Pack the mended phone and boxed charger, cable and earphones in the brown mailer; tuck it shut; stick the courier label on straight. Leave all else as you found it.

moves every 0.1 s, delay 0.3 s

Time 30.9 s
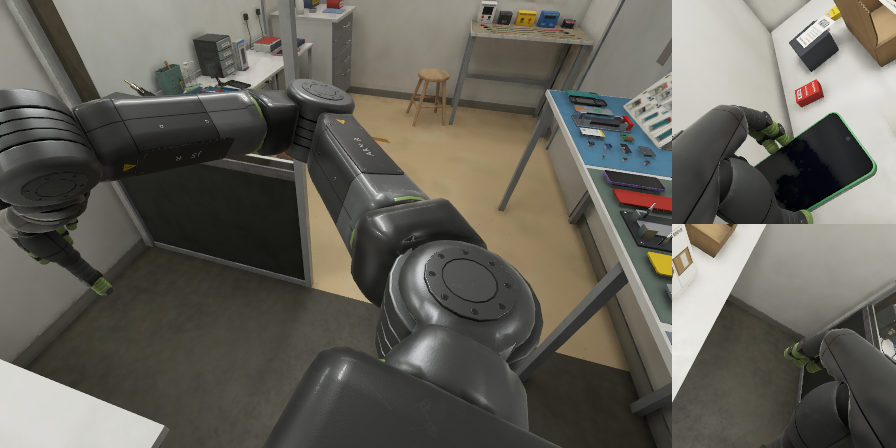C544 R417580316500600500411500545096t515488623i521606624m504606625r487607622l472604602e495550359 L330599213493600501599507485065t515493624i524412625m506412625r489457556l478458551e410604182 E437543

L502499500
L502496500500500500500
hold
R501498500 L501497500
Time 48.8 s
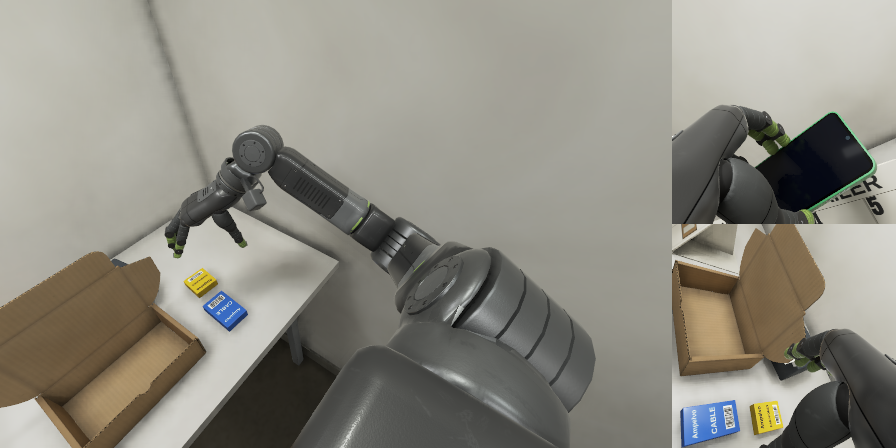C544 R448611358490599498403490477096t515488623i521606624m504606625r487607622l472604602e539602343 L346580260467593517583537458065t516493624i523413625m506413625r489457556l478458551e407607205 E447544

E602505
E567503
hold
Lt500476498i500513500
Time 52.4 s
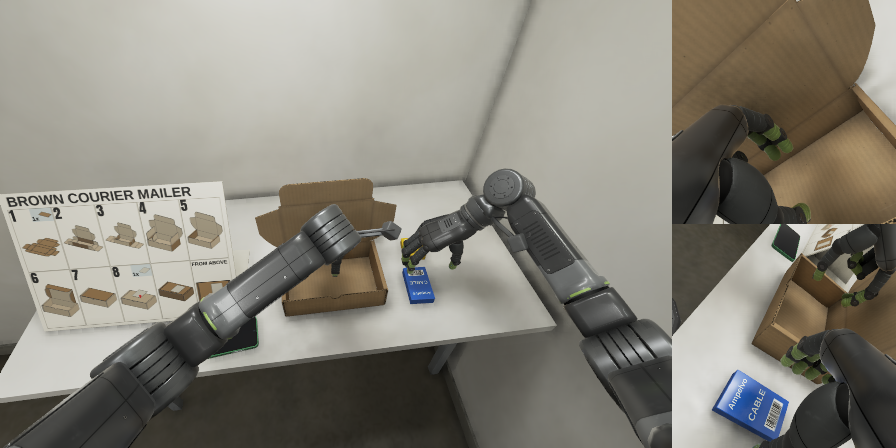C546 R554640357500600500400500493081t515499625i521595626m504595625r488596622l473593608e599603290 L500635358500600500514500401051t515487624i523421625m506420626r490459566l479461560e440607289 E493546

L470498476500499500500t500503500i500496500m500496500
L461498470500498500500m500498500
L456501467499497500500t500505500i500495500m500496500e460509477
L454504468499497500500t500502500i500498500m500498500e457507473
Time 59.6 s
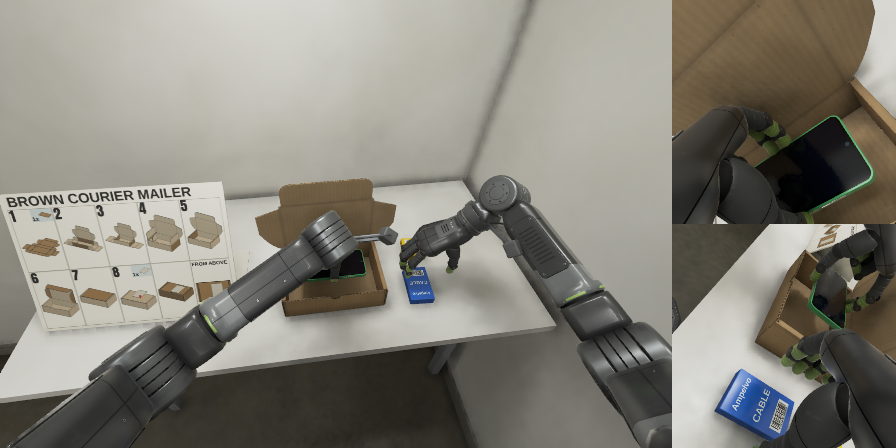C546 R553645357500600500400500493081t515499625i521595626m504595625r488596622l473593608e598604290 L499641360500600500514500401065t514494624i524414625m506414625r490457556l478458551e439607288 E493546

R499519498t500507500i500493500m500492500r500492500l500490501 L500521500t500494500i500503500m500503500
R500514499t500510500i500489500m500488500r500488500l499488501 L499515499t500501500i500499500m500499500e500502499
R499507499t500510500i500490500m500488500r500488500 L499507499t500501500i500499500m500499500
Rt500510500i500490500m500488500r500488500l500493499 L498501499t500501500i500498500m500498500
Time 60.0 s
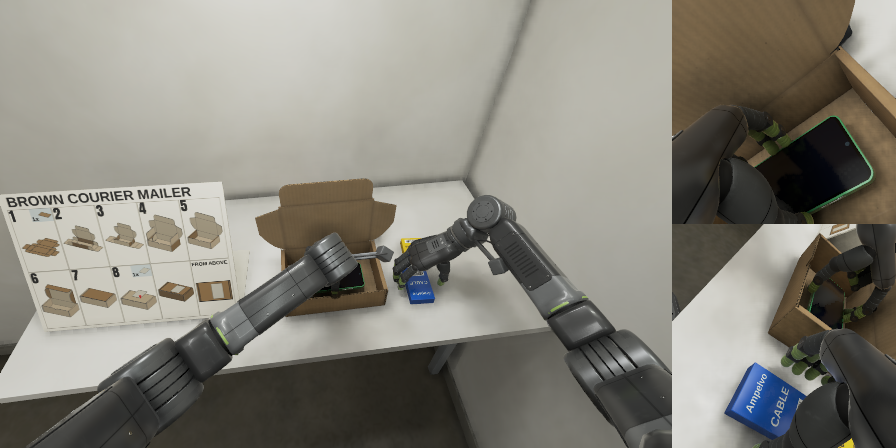C547 R551657356500600500400500493076t515501625i521592626m504591625r488592622l473587610e594608288 L500656361500600500514500401066t514495624i524414625m506413625r490457556l478458551e442611285 E493546

Rt500509500i500489500m500489500r500489500l500497500 Lt500502500i500497500m500497500
Rt500504500i500490500m500498500r500495500l500497500 L499498499t500505500i500494500m500494500r500501502l500501501
Rt500506499i500500499r500499500l500501500 L499489498t501507500i500492500m500492500l501503503
R500497499t500516498i500498499m500498499r500499500 L500478498t501505500r500502506l500501504
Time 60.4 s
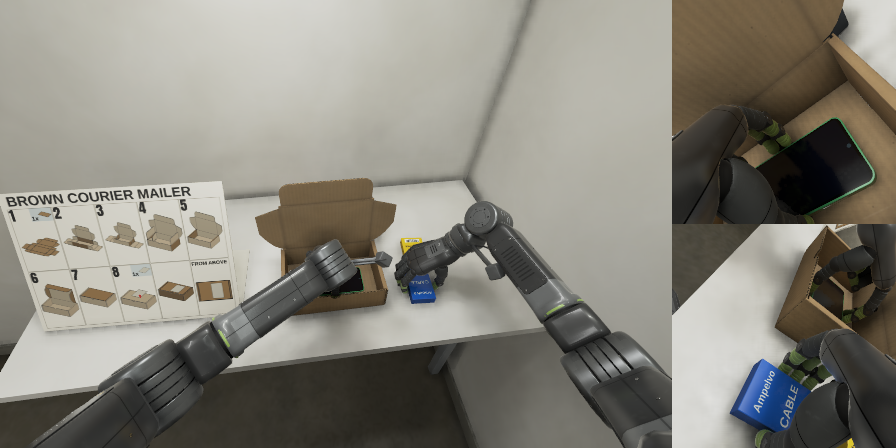C546 R551659357500600500400500493053t516511625i521580626m504578626r488578622l473576609e594609288 L500658361500600500514500401070t514497624i524412625m506411625r490457556l478458551e442611285 E493546

R500490499t500523496i500494498m500495498 L499466497m500495500r500501504l501501503
R499480499t500520497i500491499r500497499 L498457496t500499500m500498500l501500505
R499470499t500522496i500487498m500490498r500496499l500496500 L491454492501500500500m499500500r500500502
R499462499t499522496 L482457488t500498500i500502500m500502500r500501505l500500504e480492504
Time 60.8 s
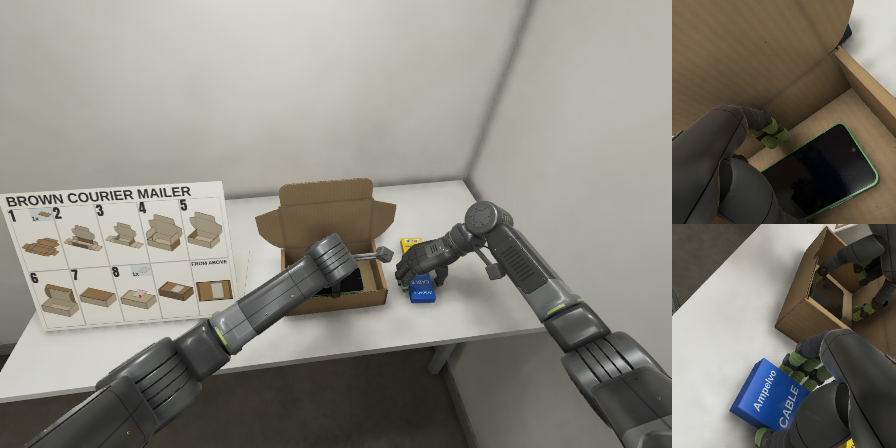C547 R551658356500600500400500493051t516513624i521579625m504578626r487577622l473576609e594609288 L500652361500600500515500401085t515504624i524404626m507404625r490459560l478460554e441610286 E493546

R496456500500503500500 L469466483502501501500t500496501
R492455500500507500500 L459472480503501501500t500490501i499505501m500505500r500500501l500500499
R485469500500514500500 L454477478503500500500t500500499i499500500m500500499r500500501l501500500
R479486500500520500500 L453477478503500500500t500496500i500502500m500502500r500499499l501500500
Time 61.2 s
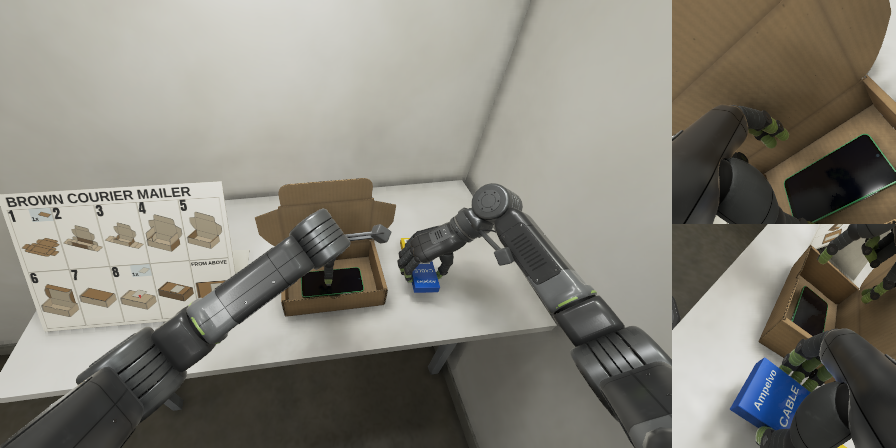C547 R550643357500600500400500495049t516514624i521578625m504577625r487577622l473573609e597605289 L492633356500600503514503401082t515501625i524405626m506404625r490460565l478461559e432607287 E493546

R476497500500523500500 L454477478503501501500t500502499i500499499m500502500r500500501l500500501e458495483
R476499501500523500500 L455477478504501501500t500498500i500499500m500502500e458492482
R477499501500523500500 L455478479503500501500t500491500i500503500m500505500r500500499l500500499
R476499500500523500500 L457479480503500501500t500499500i500501500m500501500r500499500l501500500
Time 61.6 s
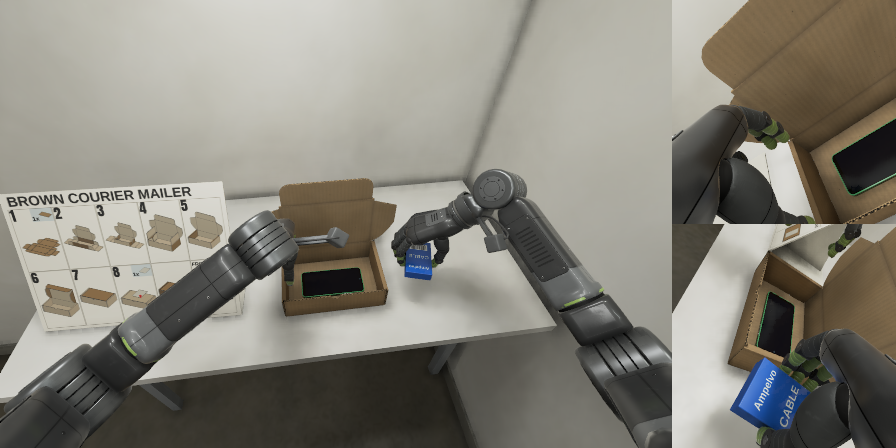C546 R545635357500600500401500517049t516514624i521578625m504577625r487577622l473573609e598606289 L476624348500600508514508401075t515497625i524407626m506406625r490460565l479461559e419608282 E493546

R476498500501523500500 L467482484t500495500i500504500m500503500
R477499500500524500500 L477488488502500500500t500504500i500502500m500501500r500500501l500500501
R477499501500524500500 L488494494501500500500
R477499501500523500500
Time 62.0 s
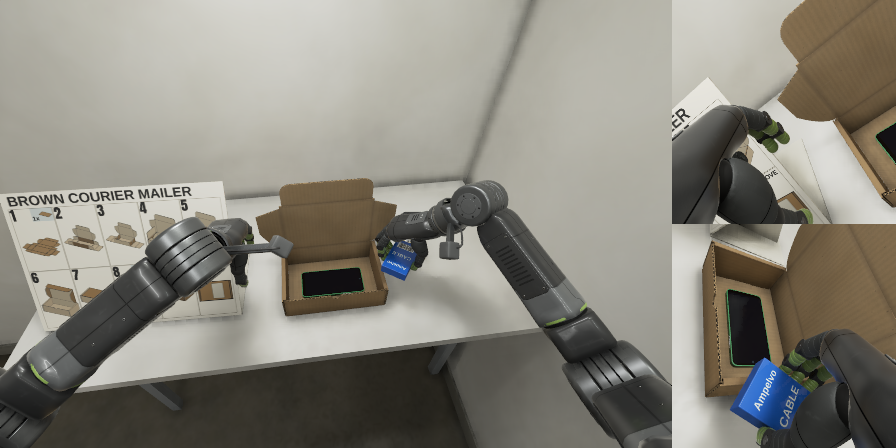C546 R535635358500600500413500549049t516514624i521578625m504577625r487577622l473573609e595610286 L458615340498599513513513402069t515493625i523409626m506410625r490460565l479461559e402605273 E493546

R477500501500523500500e473514498
R477500501501523500500t498522496r501497499
R477499500501523500500
R477498500500523500500
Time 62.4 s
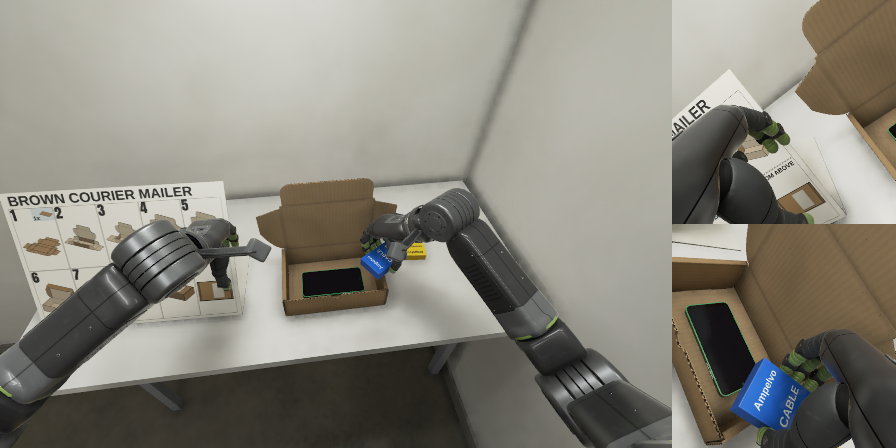C546 R524635359500600499438501579049t516514624i521578625m504577626r487577622l473573609e584617285 L454613338498599514513514402070t515495625i523411626m506411625r490460566l479461560e397603269 E493546

R477498500500523500500
R478498501500522500500e472502506
R483499501500517499500e485496509
R490499500500511499500e496494510
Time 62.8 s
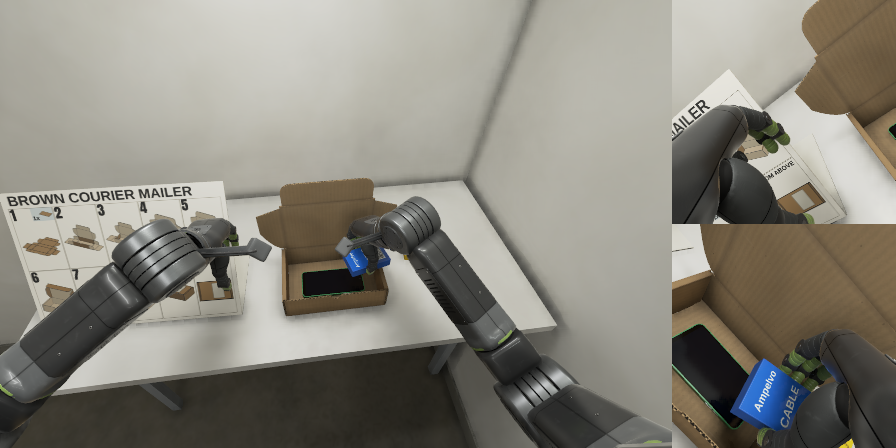C546 R515635359500600500464500593049t515513624i521577625m504577625r488577621l472573609e574620285 L454613338498599514513514402070t515495625i523411626m506411625r490460566l479461560e397603269 E493546

R496499500501506500500e500496506
hold
hold
hold
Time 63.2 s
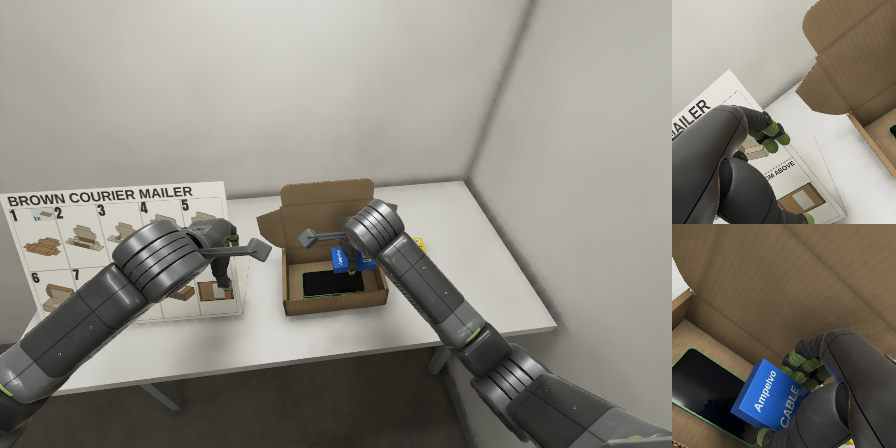C546 R509635360500600500486500599049t515513624i521577625m504577625r488577621l473573609e567619288 L454613338498599514513514402070t515495625i523411626m506411625r490460566l479461560e397603269 E493546

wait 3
R501499499 L501498499
hold
R501499499t500523497i499489499m501490498r500497500
L501499499
hold
R501503500
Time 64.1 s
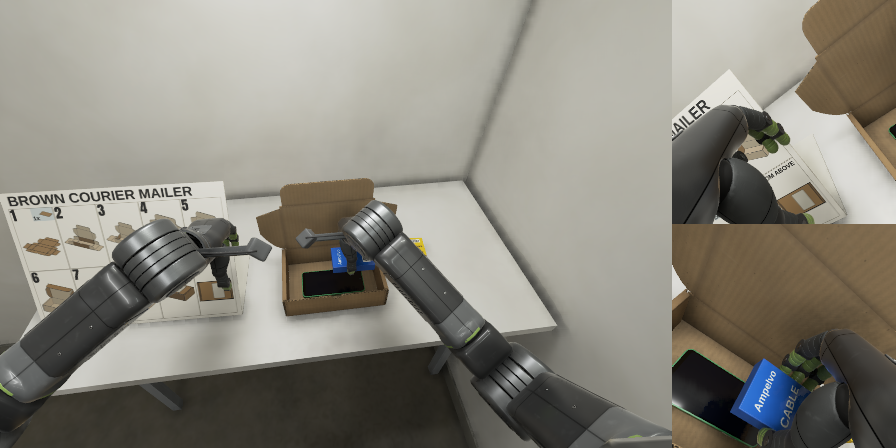C546 R509635360500600500487500599049t515513624i521577625m504577625r488577621l473573609e567619288 L454613338498599514513514402070t515495625i523411626m506411625r490460566l479461560e397603269 E493546

R500511501500499500500
R499521503
R498531504500498500500
R498534504
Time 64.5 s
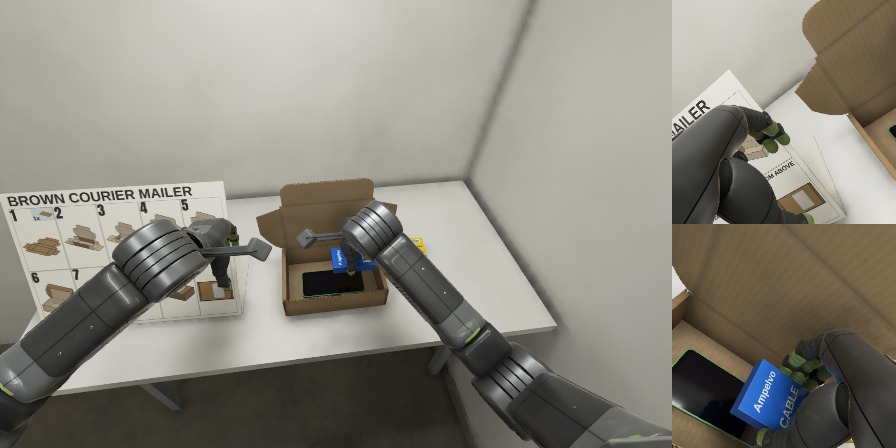C546 R509636360500600500487500599049t515513625i521577626m504577626r488577622l473573609e567619288 L454613338498599514513514402070t515495625i523411626m506411625r490460566l479461560e397603270 E493546

R499529502t501523496
R500522500t500512499i500494499m500495499r500498500
R501517499t499500500i500500501m500499500r500501500
R501510499t500499500i500501500m500501500l500501500
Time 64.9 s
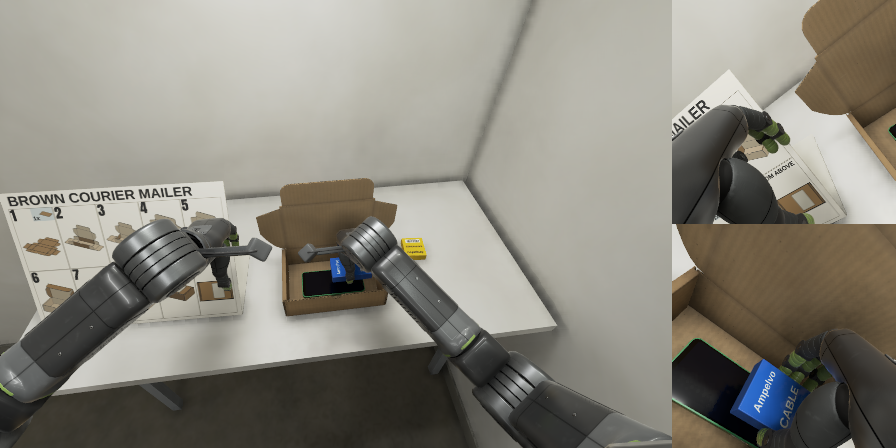C546 R508649362500600500484500599049t515513625i521577626m504577626r488577622l473573609e567621285 L454613338498599514513514402070t515495625i523411626m506411625r490460566l479461560e397603269 E493546

Rt500499500i500502500m500502500r500502500l500502500
Rt500499500i500502500m500502500r500502500l500503500
R500499499t500498500i500503500m500503500r500503500l500504500
R500493499t500494500i500507500m500508500r500508500l500513500
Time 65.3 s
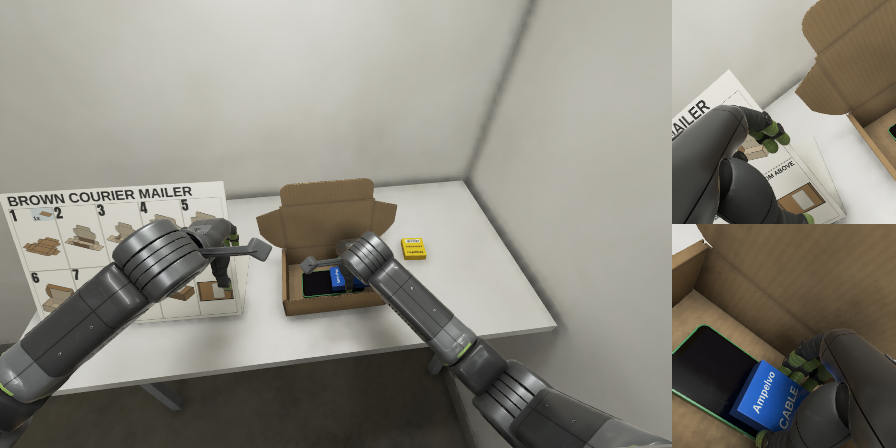C546 R508656362500600500485500599053t515511625i521578626m504578626r488578622l472573609e567622283 L454613338498599514513514402070t515495625i523411626m506411625r490460566l479461560e397603270 E493546

R501483498i500508499m500509499r500509500l500515499
R502470497l500511499
R502459496
R512458498t500499499i500502500m500502500r500502500l500502499
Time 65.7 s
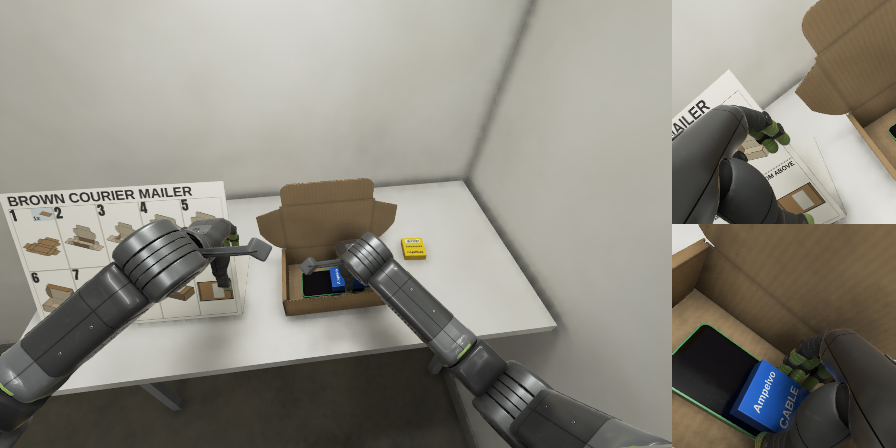C546 R508655362500600500485500599060t515508625i521583626m504583626r488583622l472580610e567622283 L454613338498599514513514402070t515495625i523411626m506411625r490460566l479461560e397603269 E493546

R531468500500501500500e521492507
R547482502499502500500t500498499i500503500m500502500r500503500l500502499
R555490504499503500500t500498500
R557495504500503500500t500497500i500503500m500503500r500503500l499505498
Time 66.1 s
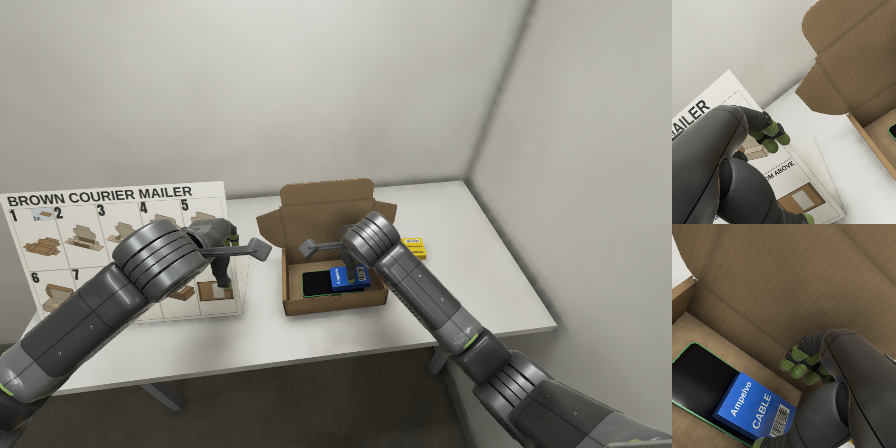C546 R510640361500600501485499599070t515504625i521589625m504589625r487589622l472591609e568620286 L454613338498599514513514402070t515495625i523411626m506411625r490460566l479461560e397603270 E493546

R557496504500503500500
R555497507500503500500t500497500i500503500m500503500r500503500l499506498
R552500513500503500500
R540504525500503500500t500496500i500503500m500503500r500503500l500506497
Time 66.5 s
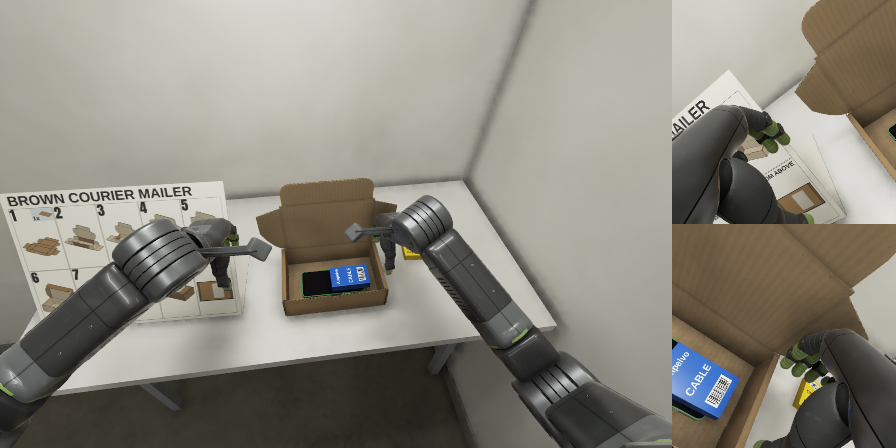C546 R531635363500600500488500599075t515502624i521592625m504592625r487592622l473590609e582618284 L454613338498599514513514402070t515495625i523411626m506411625r490460566l479461560e397603269 E493546

R518510538500504500500
R501511540i500502500m500503500r500502500l500503499
R492510533501502499500
R491505519501502499500m500501500
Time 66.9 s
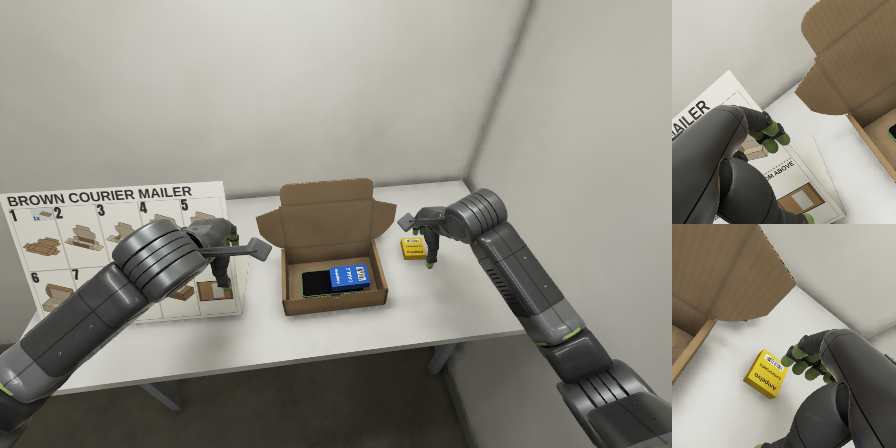C546 R552636370500600500493500600082t515498624i521595625m504595625r487596622l472595607e593614282 L454613339498599514513514402070t515495625i523411626m506411625r490460566l479461560e397603270 E493546

R494501507
R499499500
hold
hold
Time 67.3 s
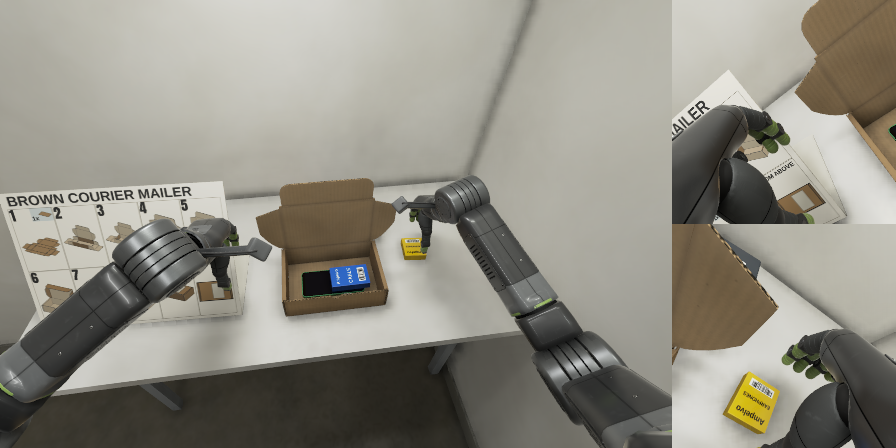C547 R552640383500600499496501600086t515496624i521597625m504598625r487597622l472598606e586612290 L454613338498599514513514402070t515495625i523411626m506411625r490460566l479461560e397603269 E493546

Lt500501500i500499500
Lt500504500i500495500m500497500r500500503l501501501
Lt500510500i499491500m499492501r499499524l502503513
Lt500513499i498487499m498487500r496474550l499491537
